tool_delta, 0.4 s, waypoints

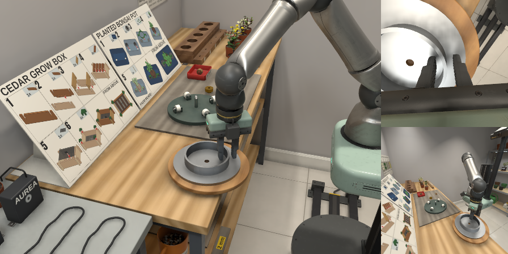R 90 594 797, 0 100 0, 98 0 19, 26. Base. Camera 636, -1 53 84, 100 2 0

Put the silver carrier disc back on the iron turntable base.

R500500500500500500474 B500500500
